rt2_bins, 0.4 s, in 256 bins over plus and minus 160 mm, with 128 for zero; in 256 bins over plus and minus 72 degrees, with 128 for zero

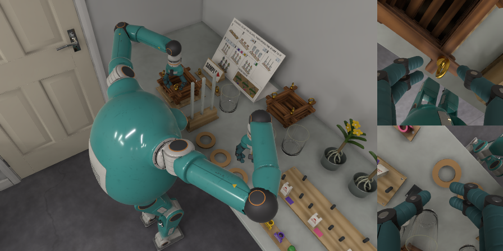R 305 -313 206, -1 -1 -100, -70 71 0, 25, tips 0 -22 146, 12 21 147, -12 20 146. L 306 261 139, 0 0 -100, 60 -80 0, 46, tips 0 32 146, 12 -31 146, -12 -31 147. Base. Camera -232 -705 1178, 34 53 -78, 85 -53 1

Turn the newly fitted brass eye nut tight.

0 128 128 128 128 128 128 204 128 128 128 128 128 128 128 128 128 130 126 128 128 128 213 162 128 128 128 128 128 128 128 128 128 128 128 128
